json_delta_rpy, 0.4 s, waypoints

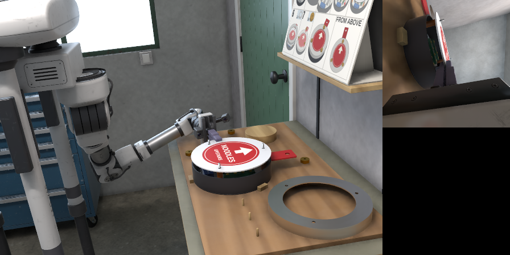R 599 106 83, 18 -98 0, 0 0 100, 2. Base. Camera 426 -1020 564, 8 93 -35, 99 -12 -10

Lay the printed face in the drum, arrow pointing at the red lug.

{"arm": {"position": {"x": -0.4, "y": 1.1, "z": 0.3}, "rotation": {"roll": 0.3, "pitch": 0.1, "yaw": 0.0}, "grip": 0.13}}
